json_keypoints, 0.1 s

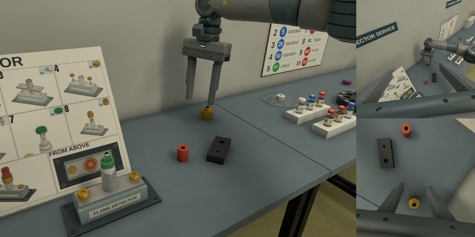R 787 -331 98, -4 11 -99, 93 36 0, 62. L 555 39 590, 60 -58 -55, -67 -74 5, 128. Camera 238 143 402, 72 -52 -46, -57 -82 3
{"right": {"points": [791.6, -343.5, 217.3, 748.5, -345.7, 98.0, 825.2, -315.8, 98.1]}, "left": {"points": [483.2, 108.1, 656.2, 506.0, -16.3, 593.9, 604.6, 93.8, 585.9]}}

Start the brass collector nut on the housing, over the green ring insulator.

{"right": {"points": [814.8, -386.3, 198.3, 779.9, -408.2, 78.3, 847.7, -361.6, 78.3]}, "left": {"points": [483.3, 108.3, 655.8, 506.0, -16.2, 593.6, 604.7, 93.9, 585.6]}}
